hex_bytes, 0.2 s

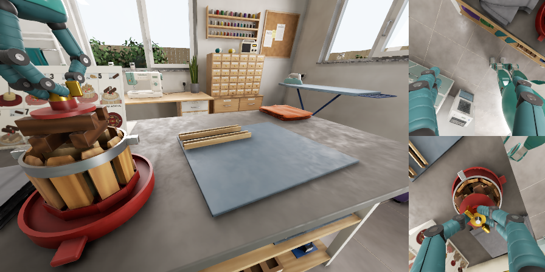R -225 26 226, 0 100 0, -17 0 -98, 13, tips 0 -17 144, 12 8 142, -12 19 146. L -402 -110 -232, 0 100 0, 74 0 67, 126, tips 0 75 145, 12 -74 147, -12 -74 147. Base. Head -42 26. Camera 1070, 0 44 90, 100 0 0

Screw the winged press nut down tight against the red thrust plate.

80380D8027FF8059DAFFF800800800800800800800800800800800800800800800000800800800800800800800800800800800800800800
